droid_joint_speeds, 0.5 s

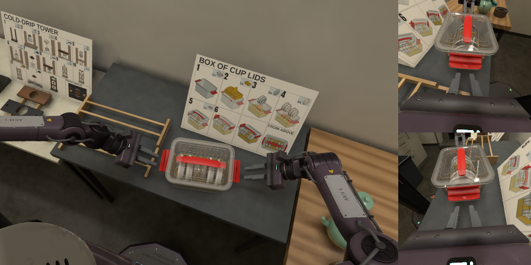R joints 87 46 -121 68 -39 60 -156, 520 -203 85, -19 77 -61, 97 24 0, 21. L joints 79 67 -115 111 -16 15 -126, 440 114 82, 19 -77 -61, -97 -24 0, 20. Torso joints 749. Base. Camera 150 -119 944, 46 13 -88, 37 -93 6

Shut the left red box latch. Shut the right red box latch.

[-0.01, -0.01, 0.01, 0.00, 0.01, -0.01, 0.01, 0.81, -0.01, -0.01, 0.00, 0.00, 0.01, 0.00, 0.00, 0.82, 0.000, 0.000, 0.000, 0.000]
